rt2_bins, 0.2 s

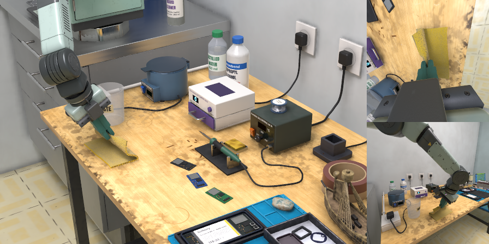R 553 -230 60, 0 43 -90, 7 -90 -43, 4. Camera 1819 -719 794, -77 43 -47, 51 86 -4

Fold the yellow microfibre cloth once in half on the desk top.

0 128 120 117 128 127 128 246
